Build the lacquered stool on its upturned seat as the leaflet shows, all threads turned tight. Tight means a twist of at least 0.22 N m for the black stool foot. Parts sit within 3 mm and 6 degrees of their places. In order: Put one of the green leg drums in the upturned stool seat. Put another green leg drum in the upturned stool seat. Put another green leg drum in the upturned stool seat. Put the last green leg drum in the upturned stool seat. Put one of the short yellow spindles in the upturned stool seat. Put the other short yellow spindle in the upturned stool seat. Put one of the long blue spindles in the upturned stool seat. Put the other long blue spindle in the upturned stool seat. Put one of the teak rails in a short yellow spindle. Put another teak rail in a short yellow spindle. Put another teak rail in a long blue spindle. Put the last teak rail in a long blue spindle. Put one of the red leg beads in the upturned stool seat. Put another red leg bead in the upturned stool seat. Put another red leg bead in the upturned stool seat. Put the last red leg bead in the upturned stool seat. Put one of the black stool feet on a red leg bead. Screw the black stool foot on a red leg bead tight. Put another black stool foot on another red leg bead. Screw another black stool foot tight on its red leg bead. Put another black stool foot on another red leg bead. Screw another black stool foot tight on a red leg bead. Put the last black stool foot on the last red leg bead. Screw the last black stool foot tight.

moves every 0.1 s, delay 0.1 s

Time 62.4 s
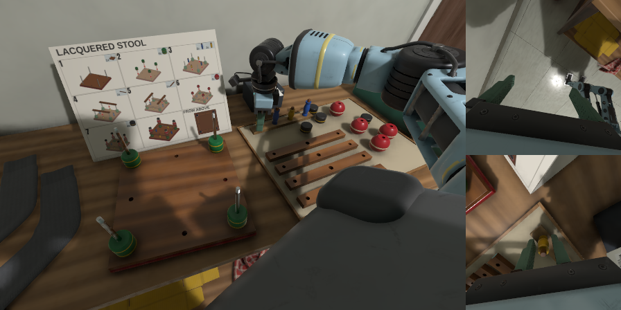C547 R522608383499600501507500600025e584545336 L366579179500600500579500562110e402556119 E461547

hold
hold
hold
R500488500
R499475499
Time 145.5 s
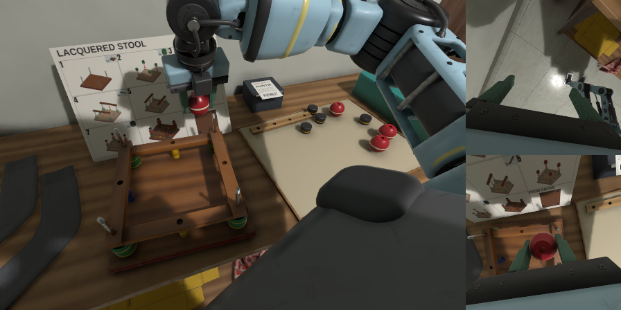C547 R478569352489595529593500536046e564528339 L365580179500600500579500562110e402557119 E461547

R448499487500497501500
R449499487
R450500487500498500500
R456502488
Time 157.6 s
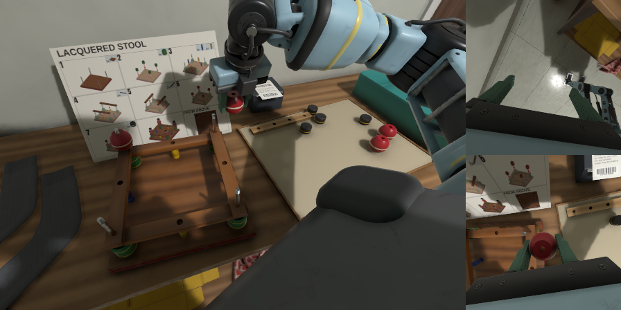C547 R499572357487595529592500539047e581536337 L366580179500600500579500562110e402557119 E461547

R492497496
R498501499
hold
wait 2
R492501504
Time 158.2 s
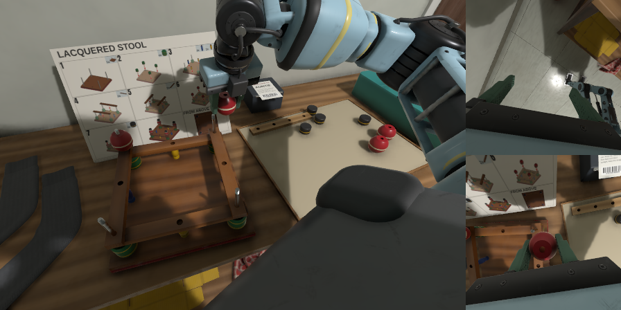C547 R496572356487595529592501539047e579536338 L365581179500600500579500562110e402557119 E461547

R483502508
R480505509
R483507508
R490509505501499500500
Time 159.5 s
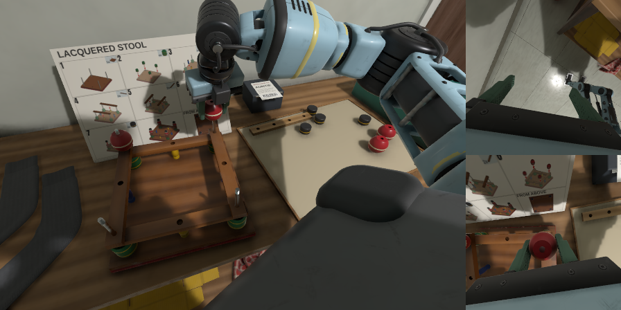C547 R488579360487595529592500540047e572540339 L365581179500600500579500562110e402557119 E461547

R500527500
R501521500
R500515500
R500509500500500500515e500500500
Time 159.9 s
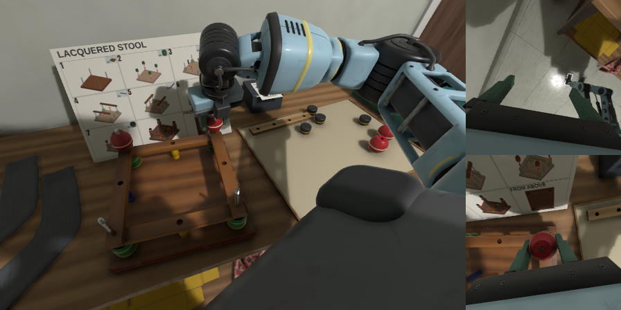C547 R488589360487595529592500540047e572543339 L365581179500600500579500562110e402557119 E461547

R500505500
hold
hold
hold
hold
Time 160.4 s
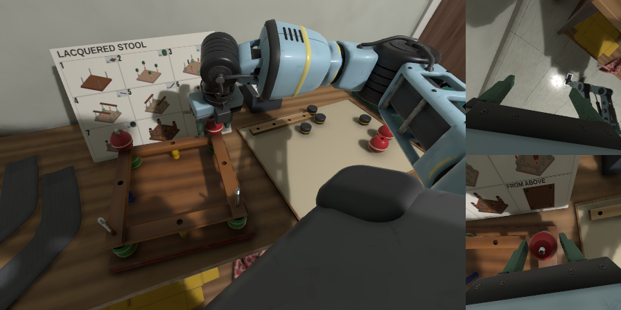C547 R488591360487595529592500540062e572543339 L365581179500600500579500562110e402557119 E461547

R500488500
R502474500
R509461500500501500500
R519458500500502500503
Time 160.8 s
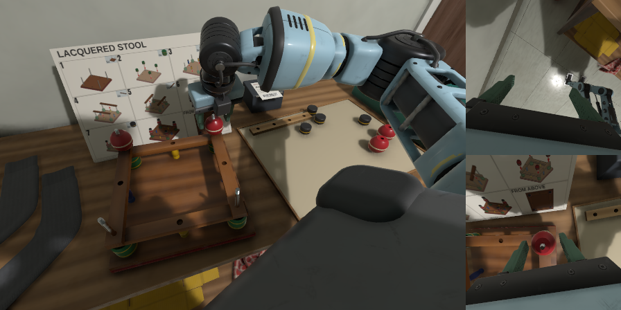C547 R490582360487595529592500540062e574540339 L365581179500600500579500562110e402557119 E461547

R533465501500502500500
R546478501500503500500
R553492502499504500500
R555501502499504500500
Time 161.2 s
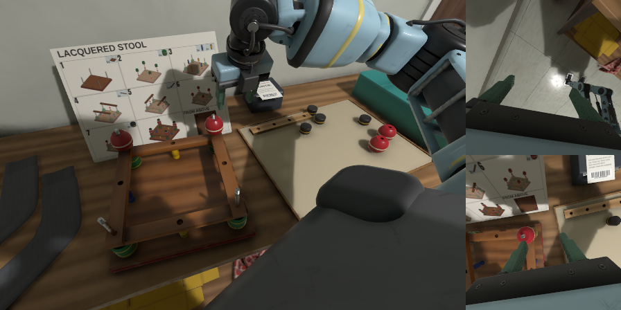C547 R508571361488595530593501536065e589538334 L365581179500600500579500562110e402557119 E461547

R554509502500505499500
R553512502500505499500
R553513502500505500500
R554514501500505500500
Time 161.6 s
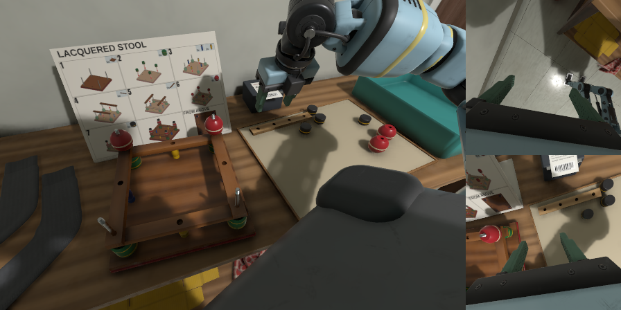C547 R531576361490595531596501529065e609540323 L365581179500600500579500562110e402557119 E461547

R554514501500505500500
R554514502499505500500
R554514502499505499500
R554514502500505499500e529503462
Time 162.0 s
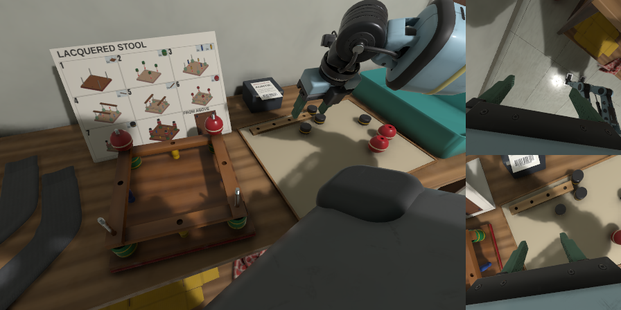C547 R552581362492595531597501522065e622541311 L365581179500600500579500562110e402557119 E461547

R554514501500505500500e526506461
R553513501500505500500e522504462
R554513502500505500500
R554514502500505500500
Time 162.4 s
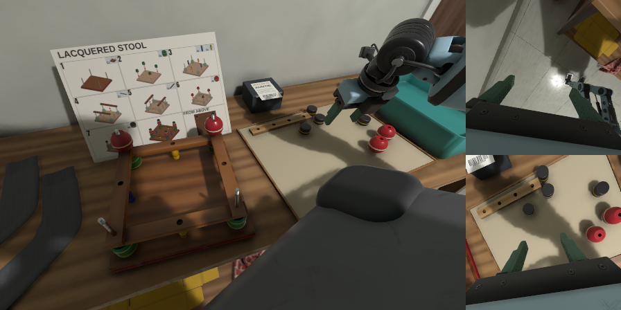C547 R578588362495595531599501514065e635542290 L365581179500600500579500562110e402558119 E461547

R553514502500505500500
R552514502500504499500
R547514501500503499500e507503476
R538514501500503500500e505505482
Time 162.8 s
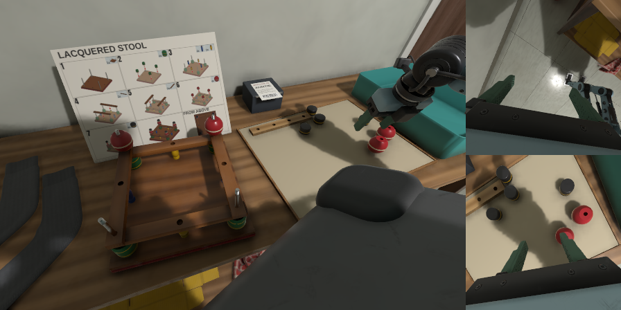C547 R601594362497595531600500508065e639542277 L365581179500600500579500562110e402557119 E461547

R526513501
R516511501
R508507500
hold
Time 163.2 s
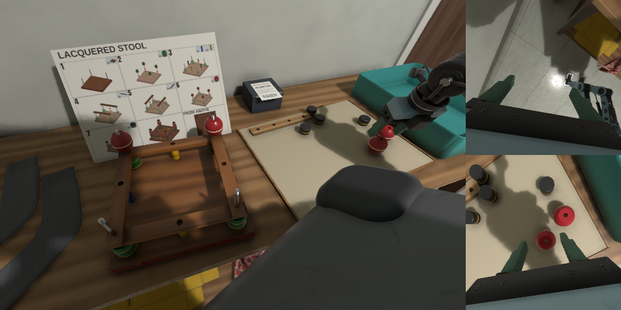C547 R608599363497595531600501507065e640543274 L365581179500600500579500562110e402558119 E461547

hold
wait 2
R500511500
R500522500
R500525500
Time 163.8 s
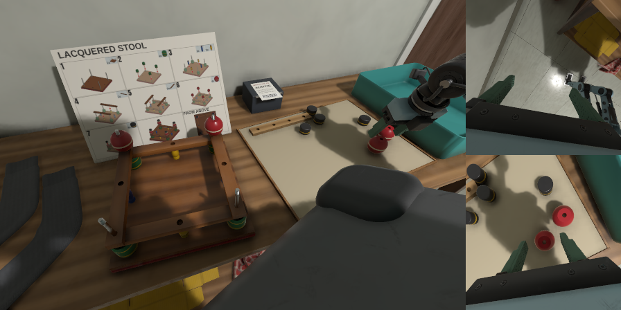C547 R609603363498595531600500507065e640543274 L365581179500600500579500562110e402558120 E461547

R500523500e499504503
R500519500e499505503
R500513500
R499507500
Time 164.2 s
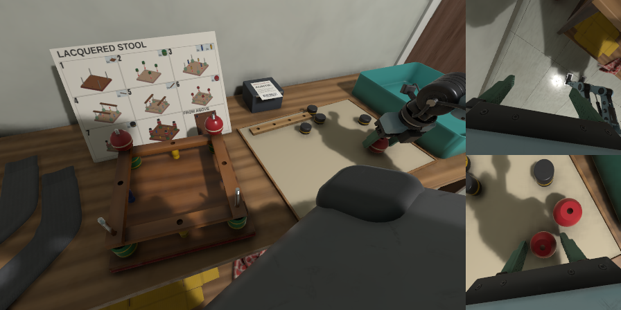C547 R609611363498595531600500507065e639544275 L365581179500600500579500562110e402557119 E461547

hold
hold
R500499500500500500460
R501500500500500500460
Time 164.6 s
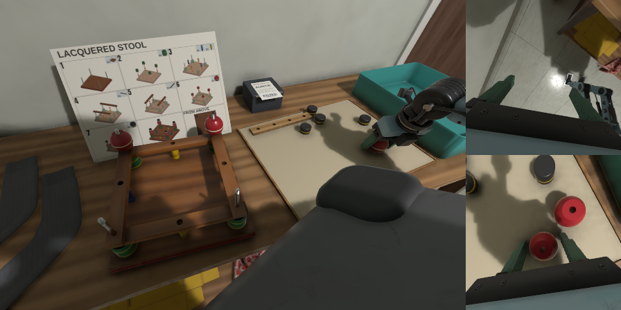C547 R609612363498595531600500507065e639544276 L365581179500600500579500562110e402557119 E461547

R501500500500500500460
R500500499500500500460
R500500500500500500490
R500500500500500500490
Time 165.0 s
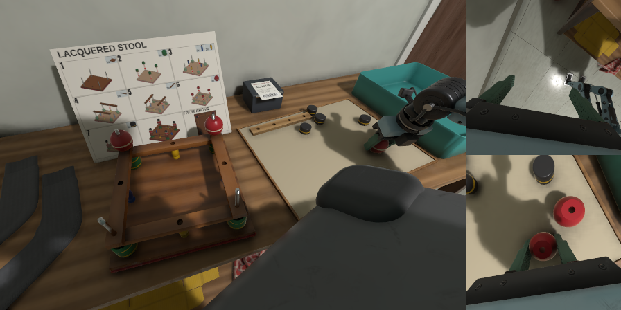C547 R609612363498595531600500507045e639544275 L365581179500600500579500562110e402557119 E461547

R500500500500500500490
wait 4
R499488500
R496476500
R483469498500499500500e499499503
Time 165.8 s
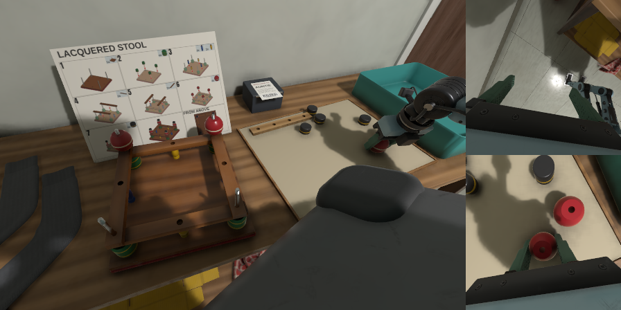C547 R608609363498595532600500507045e640543275 L365581179500600500579500562110e402557119 E461547

R468469496500497500500e498501507
R456476494500496500500e495499516
R449485492499495500500e494499521
R447490491500493500500e493499523
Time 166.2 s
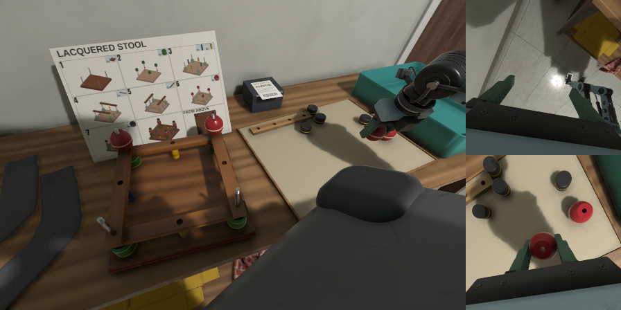C547 R594597361496595531599500511045e638542280 L365580179500600500579500562110e402557119 E461547

R447492490500492500500e490499527
R448491488500491500500e489499527
R447491487500491500500e487500530
R447492485499491500500
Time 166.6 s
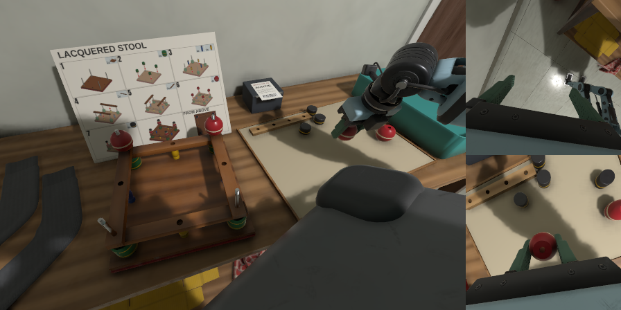C547 R571593356493595531597500523045e634542292 L365581179500600500579500562110e402557119 E461547

R448491485500492501500
R449493483500492501500
R449492482500491500500
R449491481500491500500
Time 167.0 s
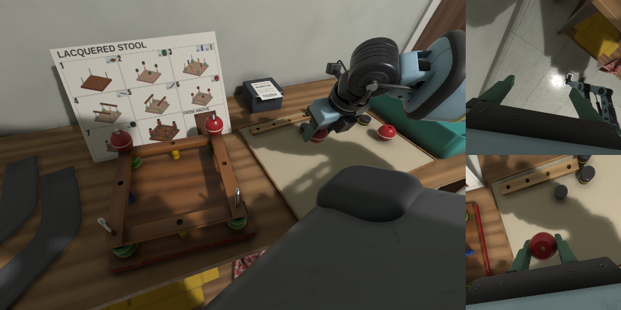C547 R548590350489595530594500535045e624542308 L365581179500600500579500562110e402557119 E461547

R450491480499491500500
R450491478499491500500
R451491478500491501500e459495534
R452492476500491501500
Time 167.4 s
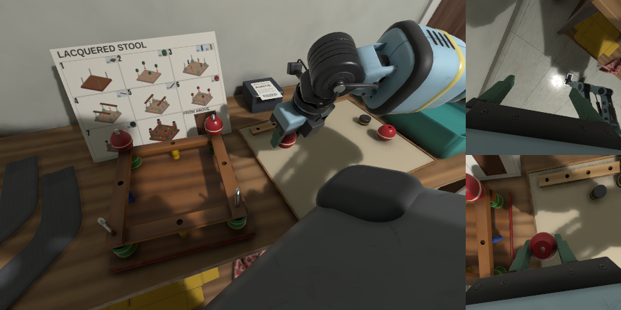C547 R528586342486595528589500546045e613541320 L365581179500600500579500562110e402557119 E461547

R453491475500491500500
R453491473500491500500
R453491472500491500500e448491523
R454491472500491500500
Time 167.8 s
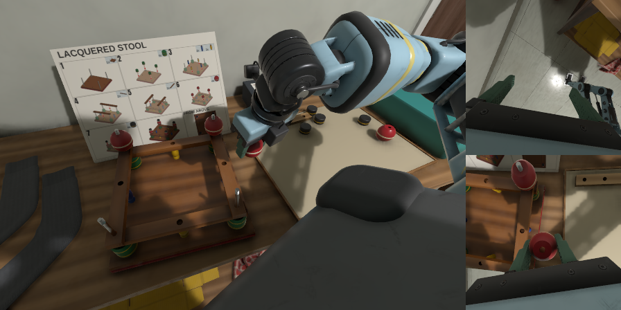C547 R507583331482595526582500558045e592539333 L365581179500600500579500562110e402557119 E461547

R455491471500492500500
R455491469500492501500
R456492468500491501500
R457491467500491501500e445490500
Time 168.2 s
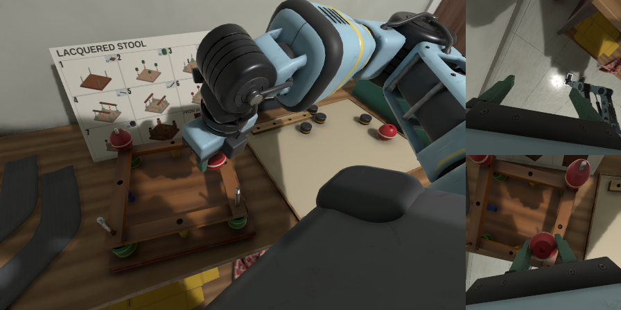C547 R485578317479595523573500569045e562534340 L365580179500600500579500562110e402557119 E461547

R458491466499492500500e446487496
R459492465499492500500
R461493465500493500500
R466492469500495501500
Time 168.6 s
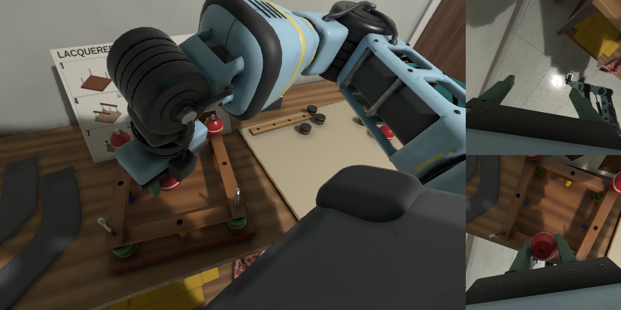C547 R467575302476595520564500577045e538530337 L365581179500600500579500562110e402557119 E461547

R471493473500496501500
R479495480
R486497486500498500500
R493498493
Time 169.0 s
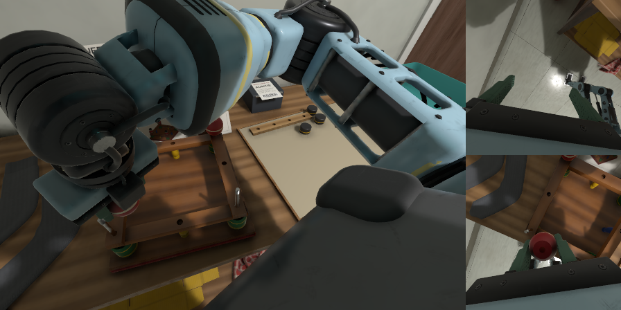C547 R455572292475595519560500580045e526528333 L365581179500600500579500562110e402557119 E461547

hold
hold
hold
hold
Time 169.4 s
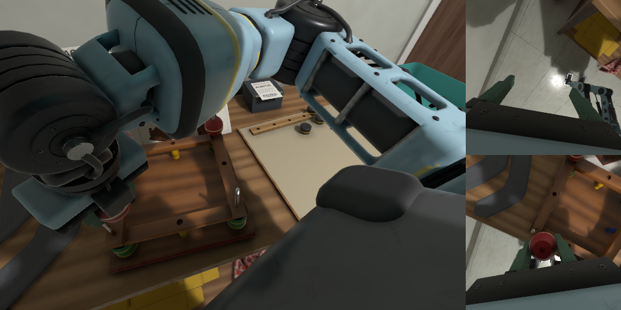C547 R454572290475595519559500580045e525528332 L365581179500600500579500562110e402557119 E461547

R491501500
R482503499
R479506498500500501500
R481507499
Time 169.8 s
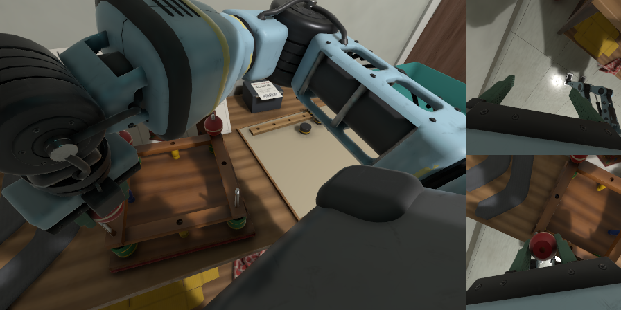C547 R449573290475595518559500580045e520529330 L365581179500600500579500562110e402557119 E461547

R489509500e493500496
R496510500e498501499
R499510500e499505500
R500509500
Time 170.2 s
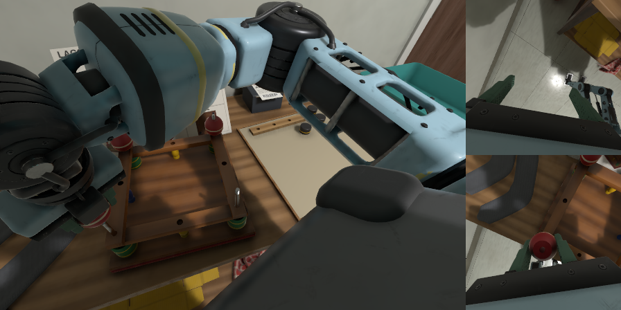C547 R445577290474595519559500580045e519530330 L365581179500600500579500562110e402557119 E461547

R500506500
hold
hold
hold
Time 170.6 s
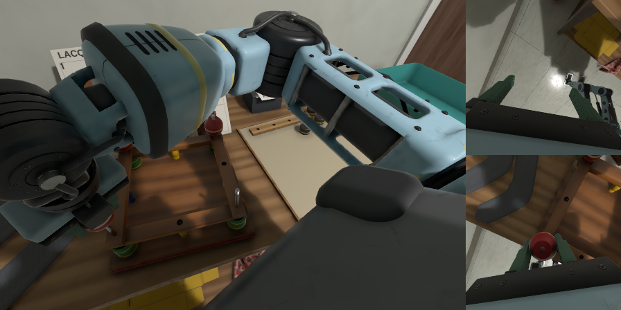C547 R445580290474595519559500581045e519532330 L365581179500600500579500562110e402557119 E461547

R500512500
R500524500
R500527500
R500521500
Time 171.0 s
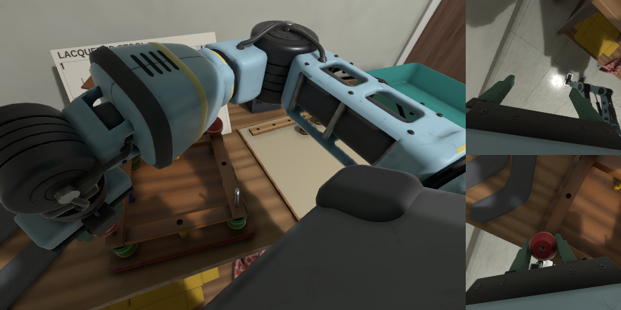C547 R445587290474595519559500581045e518536330 L365581179500600500579500562110e402557119 E461547

R500515500
R500510500500500500517
hold
hold
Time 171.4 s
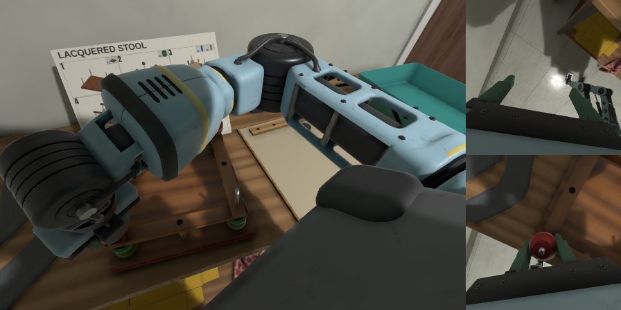C547 R445592290474595519559500580059e518539330 L365581179500600500579500562110e402557119 E461547

hold
hold
hold
R500488500
R502474501
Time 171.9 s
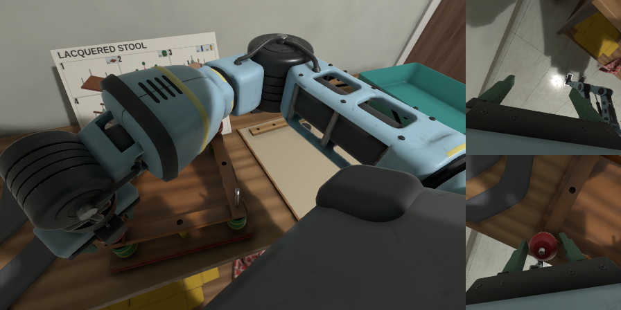C547 R445590290474595519559500580062e518538330 L365581179500600500579500562110e402557119 E461547

R508462505
R516457510500501499500
R527463517500502499500e528478511
R537474523499502499500e540485514 Le500501500
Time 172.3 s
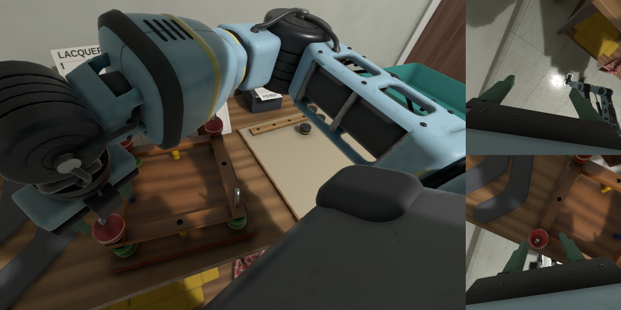C547 R452574294475595519560500580062e526529333 L365581179500600500579500562110e403558120 E461547

R545487527499503498500
R548497528498503498500
R548504528498504497500
R548508528498504497500
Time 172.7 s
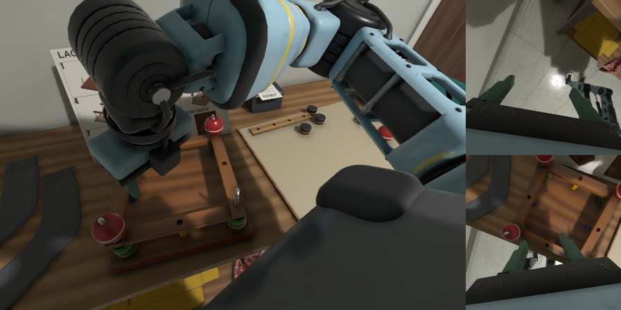C547 R472571306478596518564500577062e548530339 L365581179500600500579500562110e402558119 E461547

R548510528498504497500
R548510527498505497500e558508500
R548510526498505497500e558507495
R547510526498504498500e559509490
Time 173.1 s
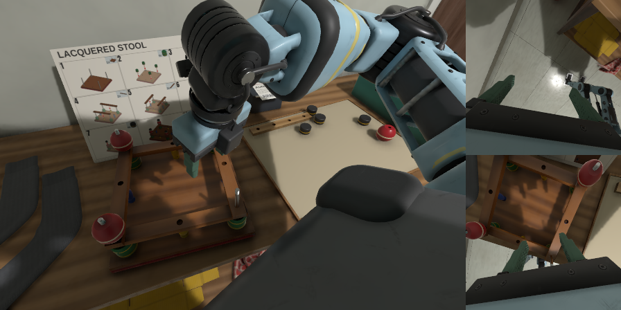C547 R490574316482597516568501573062e567533339 L365581179500600500579500562110e402557119 E461547

R548510526498504498500
R549510526499504497500
R549510526499505497500
R549510525498505497500
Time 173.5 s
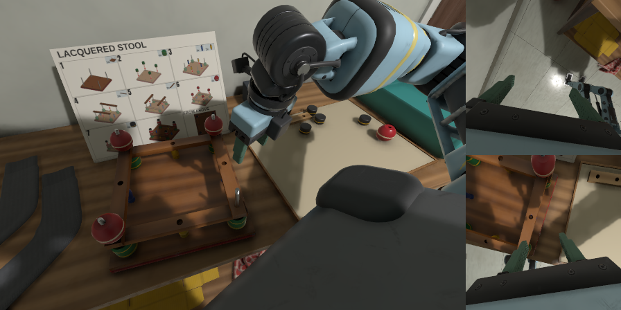C547 R512578327486598515573500569062e592537333 L365581179500600500579500562110e402557119 E461547

R549510525498504498500
R549510524498504498500
R549509524498504498500
R549509524498505498500
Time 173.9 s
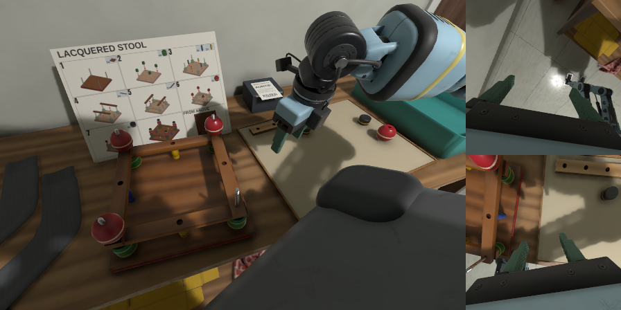C547 R536583339490599512577500563062e616541316 L365581179500600500579500562110e402557119 E461547

R549510523498505498500
R549510523498504498500
R550509523498504498500e520503475
R550509522498504498500e516504477
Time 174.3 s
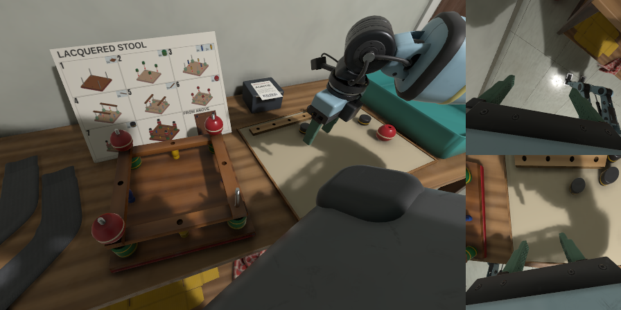C547 R558587349493599509581501558062e627541304 L365581179500600500579500562110e402557119 E461547

R550510522498504498500e513503480
R550510522498505498500
R550509522498505498500
R550509521498504498500
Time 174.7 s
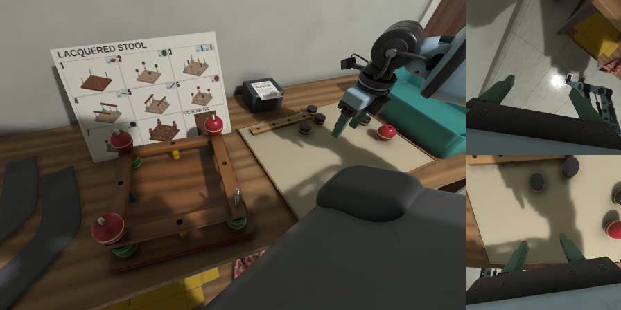C547 R580592358496600506585501552062e632542296 L365581179500600500579500562110e402557120 E461547

R550510520498504498500
R550510520498504498500e502503497
R550509520498504498500
R549509520499503498500
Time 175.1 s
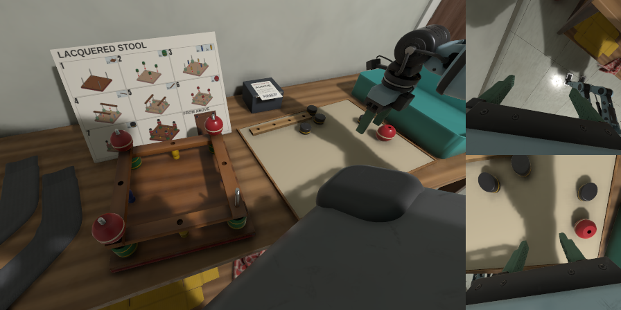C547 R599596366498600503588501548062e633542294 L365581179500600500579500562110e402558120 E461547

R544509517499503499500
R537507514499502499500
R527505511
R518503508500501499500
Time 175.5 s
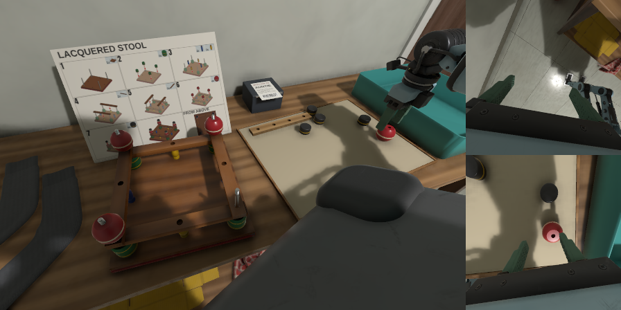C547 R619600373499600500589501545062e632541296 L365581179500600500579500562110e402558119 E461547

R509501504
hold
hold
hold
